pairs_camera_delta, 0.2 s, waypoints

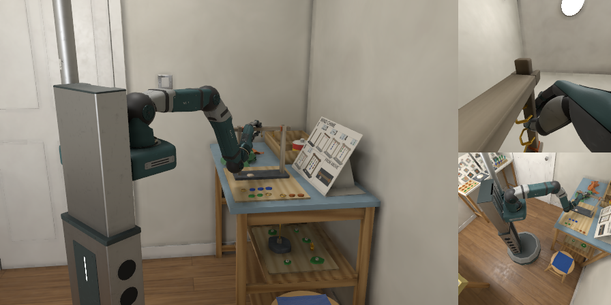R 134 -109 1870, 60 -25 76, -3 -95 -30, 11, tips 15 33 125, 21 60 125, 5 60 125. Base. Camera 648, 0 -96 -27

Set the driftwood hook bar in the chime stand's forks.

position x=+0 y=+0 z=+0 rotation rx=+0.0 ry=+0.0 rz=+0.0 grip=+2 thumb thumb_x=+0 thumb_y=-2 thumb_z=+0 index index_x=+0 index_y=+2 index_z=+1 middle middle_x=+0 middle_y=+2 middle_z=+0 | base forward=+0 left=+0 turn_left=+0.0
